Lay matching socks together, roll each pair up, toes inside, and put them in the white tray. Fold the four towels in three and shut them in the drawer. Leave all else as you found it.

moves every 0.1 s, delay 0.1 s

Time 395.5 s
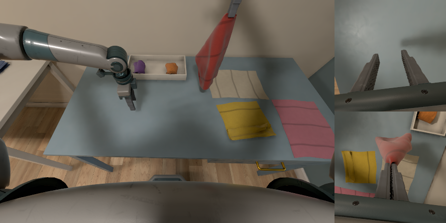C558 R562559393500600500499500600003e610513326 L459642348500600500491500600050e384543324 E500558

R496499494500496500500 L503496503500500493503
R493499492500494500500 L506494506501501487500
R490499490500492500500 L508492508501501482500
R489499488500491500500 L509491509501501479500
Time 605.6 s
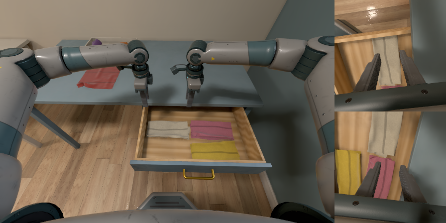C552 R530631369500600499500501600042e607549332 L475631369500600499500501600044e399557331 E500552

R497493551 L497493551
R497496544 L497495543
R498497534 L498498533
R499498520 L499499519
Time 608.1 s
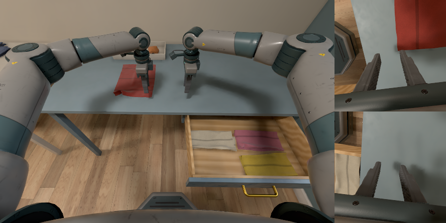C553 R529629389500600499499501600042e594549337 L474629389500600500499500600044e407555334 E500552

B505521499
L502498498 B503510500
B504504500
B509505500
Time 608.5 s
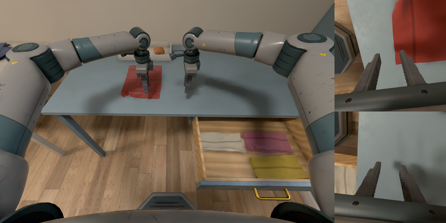C552 R529629389501600500499500600042e597549336 L474629389500600500499500600044e410555334 E500552

B517509500
B525514500
B533519500
B539523500
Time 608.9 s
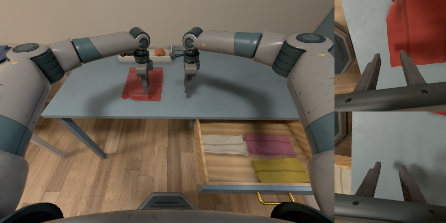C552 R528629390500600501499499600042e594550338 L473629390499600500499500600044e408555336 E500552

B543526500
B546527500
B548528500
B550529500
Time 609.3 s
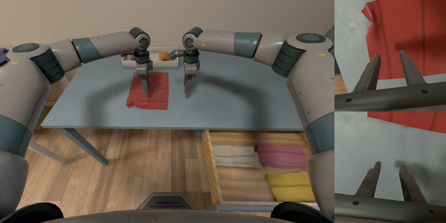C552 R529629389500600500499500600042e595549337 L474629389499600500499500600044e408555334 E500552

B549529500
B548528500
B544526500
B540523500
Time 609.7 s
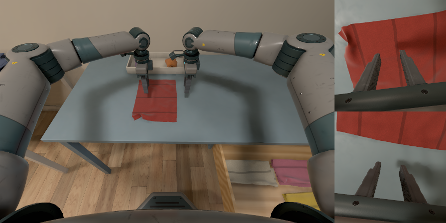C553 R529629389500600500499500600042e595549336 L474629389499600500499500600044e408555334 E500552

B534520500
B528516500
R501498498 B520512500
B513508500
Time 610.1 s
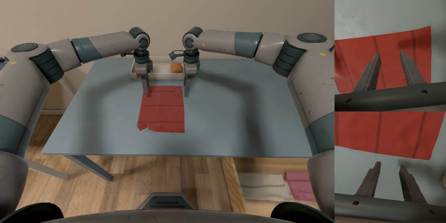C553 R529629389500600500499500600042e596549336 L474629388500600500499500600044e408555334 E500552

hold
hold
hold
hold
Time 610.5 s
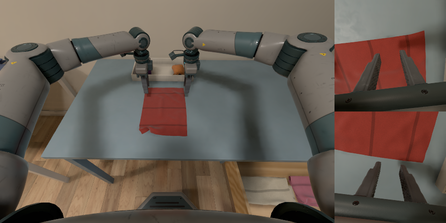C553 R529628389500600500499500600042e596549336 L474629388500600500499500600044e408555334 E500552

hold
hold
hold
hold
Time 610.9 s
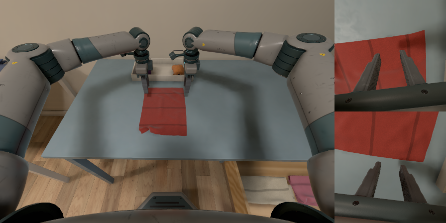C552 R529629389500600500499500600042e595549337 L474629389499600500499500600044e408555334 E500552

hold
hold
hold
R498506499 L499506499
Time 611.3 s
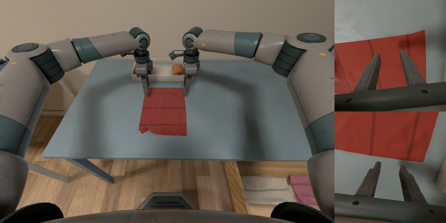C552 R529629389500600500499500600042e595549337 L474629389499600500499500600044e408555334 E500552

R497514499 L498514499
R494526499 L496526499
R492535500 L495534500
R491540500 L494540500
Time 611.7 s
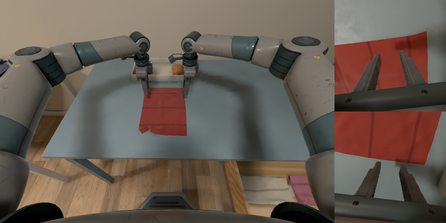C552 R527634389500600500499500600042e594552337 L473634389499600500499500600044e408558334 E500552

R491541500 L494541500
R493535500 L495535500
R494528500 L496527500
R496516500 L498516499
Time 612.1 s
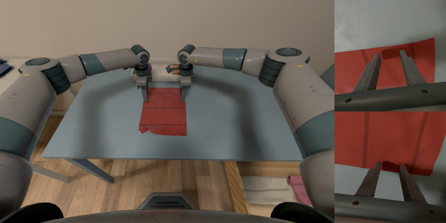C552 R525647390500600500499500600042e590560338 L471647389499600500499500600044e408565333 E500552

hold
R500501499
hold
hold
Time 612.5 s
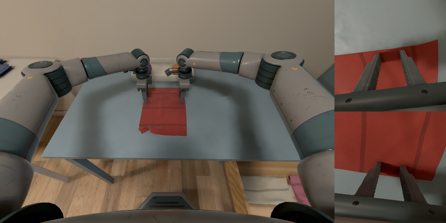C552 R524651390500600500499500600042e588562338 L471651389499600500499500600044e408568333 E500552

hold
L500500499
R500501499 L500501499
R500502499 L500502499
R500504499 L500503499
R500504499 L500504499
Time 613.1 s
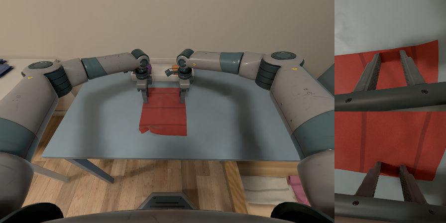C552 R524651390500600500499500600042e588562338 L471651389499600500499500600044e408568333 E500552

hold
hold
L500503499
L500503499500500499500
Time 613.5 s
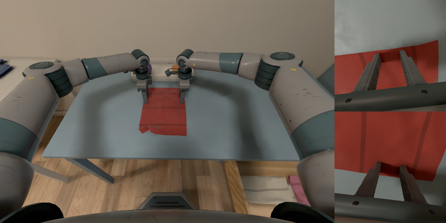C552 R524651390500600500499500600042e588563338 L471651390499600500499500600044e409569334 E500552

R500503499
hold
hold
R500503499500500500495 L500503499500500500494
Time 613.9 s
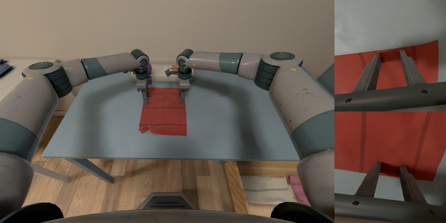C552 R524651390500600500499500600042e588563338 L471651390500600500499500600044e408569333 E500552

hold
R500502499 L500502499
hold
R500502499500500501494 L500502499500500500494
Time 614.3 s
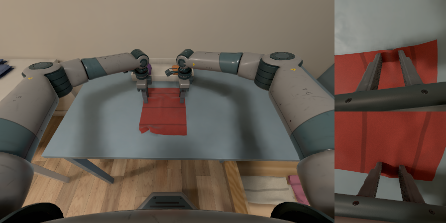C552 R524651390500600500499500600038e588563338 L471651390500600500499500600038e408569333 E500552

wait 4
R500503499
hold
hold
R500502498
L500503499
hold
R500503499
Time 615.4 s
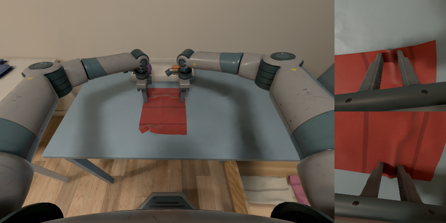C552 R524651390500600500499500600032e588563338 L471651390500600500499500600032e408569333 E500552

L500502498
hold
hold
R500502499
L500503499
hold
L500502499
hold
R500503499
hold
hold
R500502498 L500503499
hold
hold
R500503499 L500502498
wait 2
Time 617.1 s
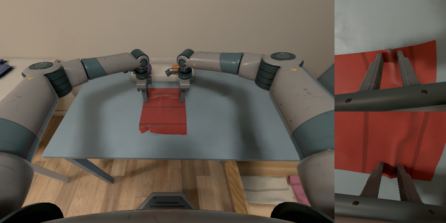C552 R524651390500600500499500600032e588563338 L471651390500600500499500600032e408569333 E500552

hold
R500502499
L500503499
hold
hold
L500502499
R500503499
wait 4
R500502499 L500503499
hold
hold
R500503499 L500502499
hold
hold
hold
R500502499
hold
L500503499
R500503499500500500493 L500503499500500500493
L500502499
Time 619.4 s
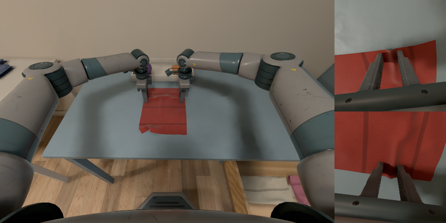C552 R524651390500600500499500600032e588563338 L471651390500600500499500600028e408569333 E500552

R500502498
hold
R500503498500499500494 L500502498500500500494
hold
L500503498
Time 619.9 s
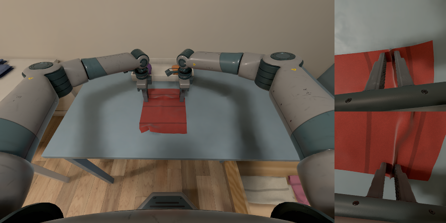C552 R524651390500600500499500600019e588563338 L471651390500600500499500600019e408569333 E500552

R500502499500500500500
L500502498
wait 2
R500503499 L500503499
hold
L500502498
R500502499
L500503498
hold
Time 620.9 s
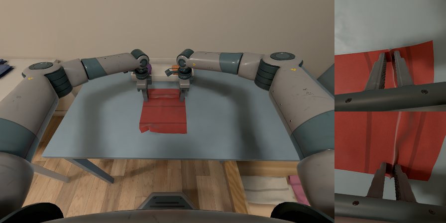C552 R524651390500600500499500600019e588563338 L471651390500600500499500600019e408569333 E500552

R500503498
L500502498
hold
R500502499
hold
L500503498
hold
hold
R500503498 L500502498
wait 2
L500503498
R500502499
hold
L500502498
hold
R500503498
L500503499
hold
R500502499
L500502498
R500503499
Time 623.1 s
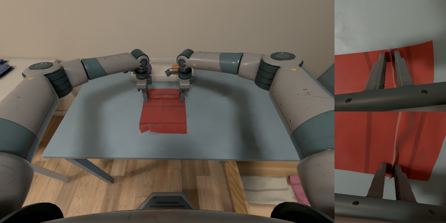C552 R524651390500600500499500600019e588563338 L471651390500600500499500600019e408569333 E500552

hold
L500503498
hold
R500502498
hold
L500502498
R500503499
hold
hold
R500502498 L500503499
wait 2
R500503499
L500502498
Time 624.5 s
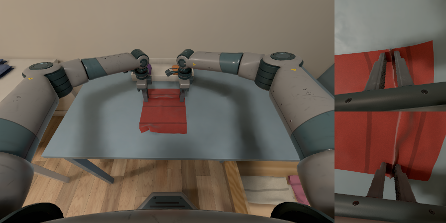C552 R524651390500600500499500600019e588563338 L471651390500600500499500600019e408569333 E500552

hold
R500502499500500500493 L500502498500500500493
L500503498
L500503499
R500503498
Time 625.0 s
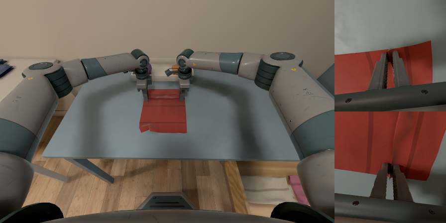C552 R524651390500600500499500600012e588563338 L471651390500600500499500600012e408569333 E500552

R500503498500500500496 L500502499500500500496
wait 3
R501502498 L500503498
hold
L500502498
R500503498
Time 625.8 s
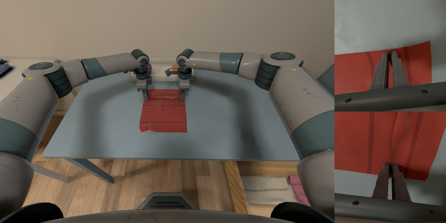C552 R524651390500600500499500600008e588563338 L471651390500600500499500600008e408569333 E500552

hold
hold
hold
L500503499
R501502498
hold
L500502498
R500503499
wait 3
L500503499
hold
R500502498
hold
R500503498 L500502498
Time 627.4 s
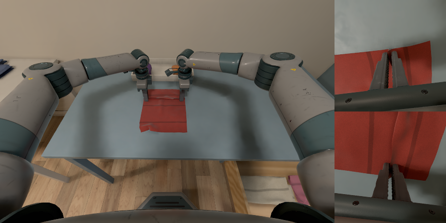C552 R524651390500600500499500600008e588563338 L471651390500600500499500600008e408569333 E500552

hold
hold
hold
R500502498
hold
L500503499
hold
L500502498
R500503498
hold
hold
L500503499
R500502498
hold
L500502498
R500503498
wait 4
R500502498 L500503499
hold
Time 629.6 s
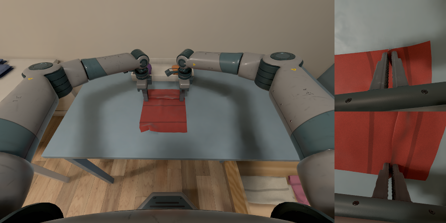C552 R524651390500600500499500600007e588563338 L471651390500600500499500600008e408569333 E500552

hold
R500503498 L500502498
hold
hold
hold
hold
R500502498 L500503499
hold
hold
R500503498 L500502498
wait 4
R500501498 L500501499
R500500498 L500500499
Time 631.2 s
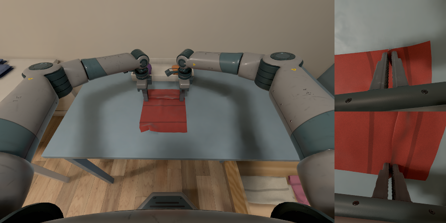C552 R524651390500600500499500600008e588563338 L471651390500600501499499600008e408569333 E500552

hold
L500499498
R500500498500500500495 L500499498500500500495
hold
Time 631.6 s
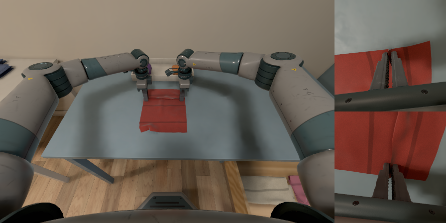C552 R524651390500600500499500600007e588563338 L471651389500600500499500600007e408569333 E500552

hold
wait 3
R500492499 L500492499
R500483498 L500484498
R500470497 L501470497
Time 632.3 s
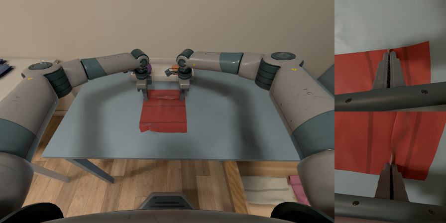C552 R524651390500600500499500600002e588563338 L471651389500600500499500600003e408569333 E500552

R500460496 L501461495
R500454494 L501455494
R500452493 L501453493
R500452490 L501453489e497475502
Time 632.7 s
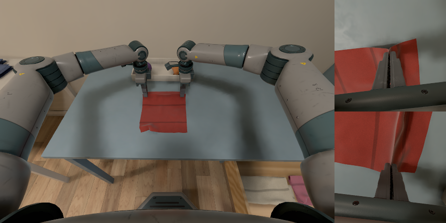C552 R524639389500600500499500600002e591556338 L471639388500600501499499600003e406563333 E500552

R501453487 L501453486e494474500
R502454483 L501454483
R502455480 L502455480
R502456478 L503456478
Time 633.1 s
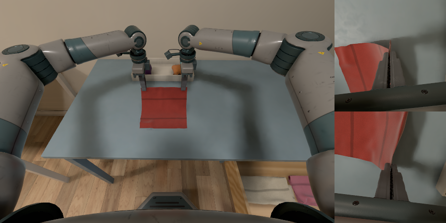C552 R524624385500600501499499600002e594547337 L471624385500600501499499600003e403554332 E500552

R503458476 L502457477499500500500
R504458475 L503459475
R503459473 L503459474
R504461471 L504461471e495479497
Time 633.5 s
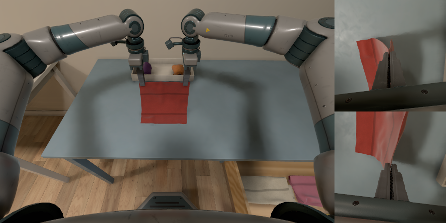C552 R525609378500600501499499600002e599539335 L472610378500600501499499600003e400547331 E500552

R504462469 L504462470e496479497
R505464467 L505464467e497479497
R505466465 L505466465
R506468464499500500500e513480490 L505468464
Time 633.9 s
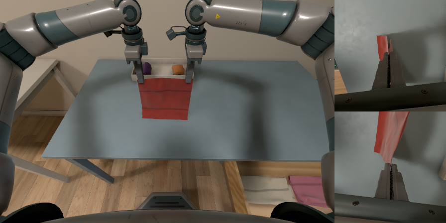C552 R526597369500600501499499600002e603532332 L473597368500600500499500600003e398540330 E500552

R506470463 L505470464
R505475467 L505475468
R503481474 L504481474
R502488484 L503488484
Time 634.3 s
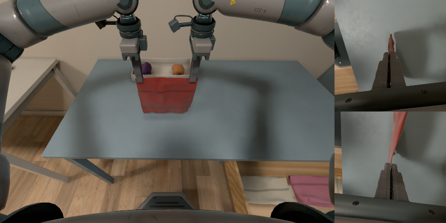C552 R528586356500600501499499600002e609524328 L475586356500600500499500600003e396533329 E500552

L501494492
hold
L500500499500501500500
hold
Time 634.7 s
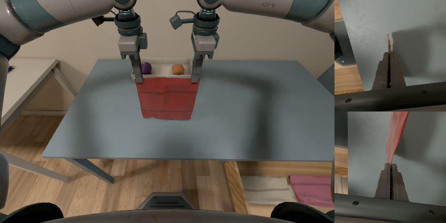C552 R529584353500600500499500600002e609523328 L476584353500600500499500600003e396533328 E500552

hold
L500499498
B498499500
B491494500
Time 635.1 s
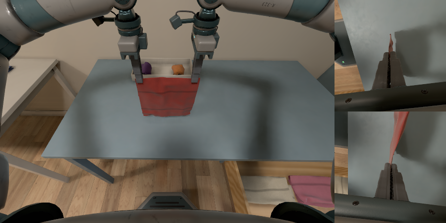C552 R528584353500600500499500600002e609523328 L476585353500600500500500600003e396533328 E500552

B481488500
B470482501
L503496495 B461477501
B453472501
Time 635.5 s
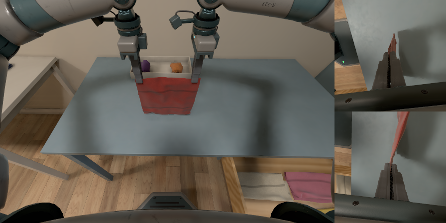C553 R529584352500600499499501600002e610523326 L476585352501600499500501600003e397532326 E500552

B448469501
B445467501
B443466501
B443466501
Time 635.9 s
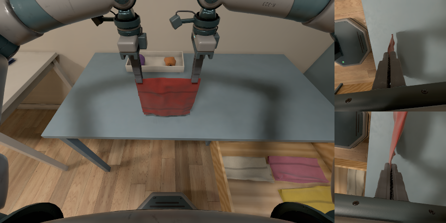C552 R529584353500600500499500600002e609523328 L476584353500600500500500600003e396533328 E500552

B445467501
B449470500
B454473500
B462478500
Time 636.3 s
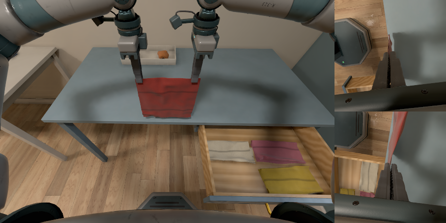C552 R528584354500600500499500600002e609524329 L476584353500600500500500600003e396533329 E500552

B472483501
B482489501
B492494500
B496495500
